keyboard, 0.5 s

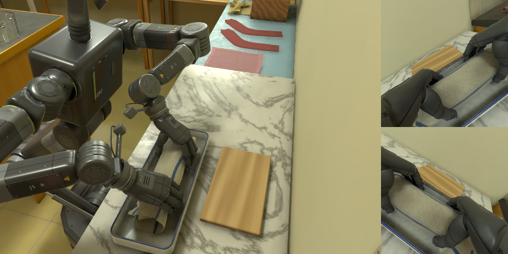R -79 637 464, 6 97 24, 99 -3 -13, 70, tips 16 3 124, 21 90 125, 4 86 125, -13 85 121, -28 83 109. L -49 637 583, -6 97 -24, -92 4 39, 75, tips 17 -1 125, 21 -98 127, 4 -84 127, -12 -85 121, -27 -87 109. Base. Camera 1528, 0 65 76, 100 0 0

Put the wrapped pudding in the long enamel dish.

R> z23 thumb -1 -24 0 index 0 18 -1 middle 0 21 0 ring 0 17 0 little 0 16 -4 L> f1 w1 z16 thumb 0 18 -1 index 0 -1 -1 middle 0 -28 0 ring 0 -15 0 little -1 -13 -4
